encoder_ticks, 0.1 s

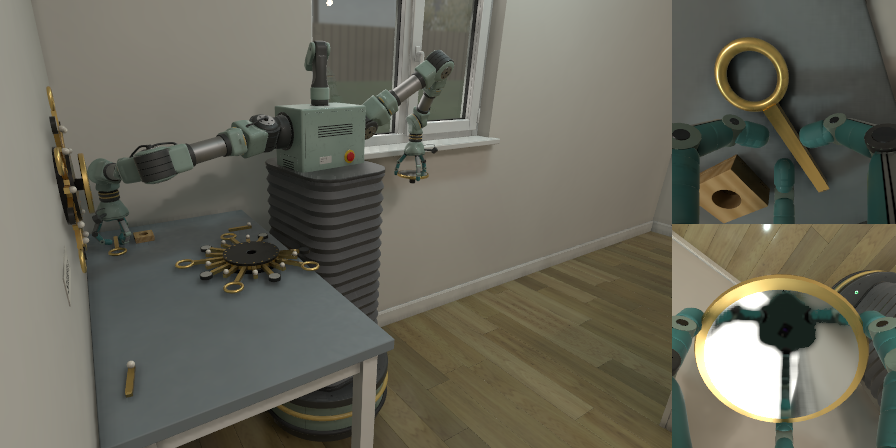R joints 31 137 -87 130 -87 39 66, 64 -553 949, 0 0 -100, -1 100 0, 137, tips 0 -79 147, 64 38 147, -66 38 147. L joints 119 104 -130 89 -125 94 41, 249 663 853, -1 0 -100, 15 99 0, 29, tips 0 23 132, 20 -11 132, -20 -11 133. Torso joints 375. Base. Camera -1206 884 1404, 74 -58 -35, -61 -79 1
2402,3609,1054,3523,1060,2494,2796,137,0,-79,147,64,38,147,-66,38,147,3403,3233,568,3060,624,3115,2519,29,0,23,132,20,-11,132,-20,-11,133,375,0,0,2048

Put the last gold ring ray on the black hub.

2403,3609,1053,3523,1060,2493,2796,122,2,-68,150,44,30,151,-43,27,151,3381,3227,549,3054,658,3057,2530,22,0,20,132,16,-9,132,-15,-9,133,376,0,0,2048
